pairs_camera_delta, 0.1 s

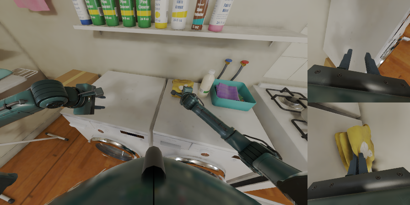R 202 -73 704, 9 -35 93, 12 -93 -36, 4. L -241 -1 476, 15 10 98, -1 99 -10, 36. Base. Head 0 45. Camera 1359, 0 -71 -71

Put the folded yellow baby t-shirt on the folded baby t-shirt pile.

R: position x=+0 y=+2 z=-1 rotation rx=+0.0 ry=+0.0 rz=+0.0 grip=-4 | L: position x=+0 y=+0 z=+0
